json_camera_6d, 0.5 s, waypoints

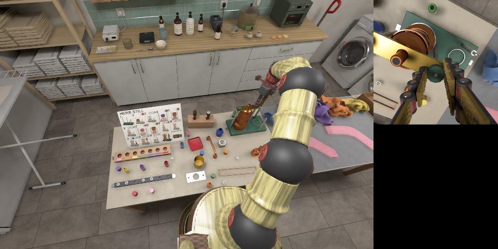R 472 -136 1044, 0 53 85, 79 -52 32, 27. Base. Camera 1895, 0 -53 -85
{"arm": {"position": [0.472, -0.136, 1.044], "rotation": [-0.608, -0.670, 0.426, 0.794, -0.515, 0.323], "gripper": 0.027}, "base": [0.000, 0.000, 0.000]}

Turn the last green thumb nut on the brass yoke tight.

{"arm": {"position": [0.472, -0.135, 1.043], "rotation": [-0.587, -0.684, 0.434, 0.810, -0.497, 0.312], "gripper": 0.039}, "base": [0.000, 0.000, 0.000]}
